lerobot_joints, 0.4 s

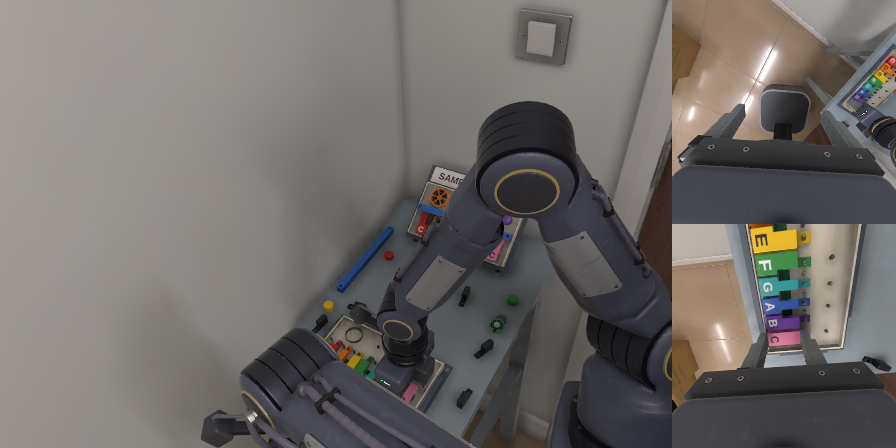R joints -31 38 -42 123 9 23 15, 381 -225 34, 4 -1 -100, -46 -89 -1, 46. L joints -30 29 3 86 -19 77 38, 444 39 264, 0 0 -100, 0 -100 0, 110. Torso joints 501. Base. Camera 324 285 901, 18 -71 -68, -98 -13 -12
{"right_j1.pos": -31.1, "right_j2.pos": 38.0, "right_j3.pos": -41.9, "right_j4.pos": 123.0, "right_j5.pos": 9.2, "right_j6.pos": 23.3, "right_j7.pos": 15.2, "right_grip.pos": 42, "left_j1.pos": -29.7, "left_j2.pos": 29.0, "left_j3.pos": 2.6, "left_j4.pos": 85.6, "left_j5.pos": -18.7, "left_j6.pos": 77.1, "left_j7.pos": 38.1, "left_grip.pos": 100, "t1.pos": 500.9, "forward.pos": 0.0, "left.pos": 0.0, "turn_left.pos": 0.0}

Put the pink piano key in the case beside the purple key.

{"right_j1.pos": -30.6, "right_j2.pos": 38.3, "right_j3.pos": -41.5, "right_j4.pos": 123.0, "right_j5.pos": 9.4, "right_j6.pos": 22.9, "right_j7.pos": 15.0, "right_grip.pos": 56, "left_j1.pos": -29.7, "left_j2.pos": 29.0, "left_j3.pos": 2.6, "left_j4.pos": 85.5, "left_j5.pos": -18.7, "left_j6.pos": 77.1, "left_j7.pos": 38.1, "left_grip.pos": 100, "t1.pos": 500.9, "forward.pos": 0.0, "left.pos": 0.0, "turn_left.pos": 0.0}
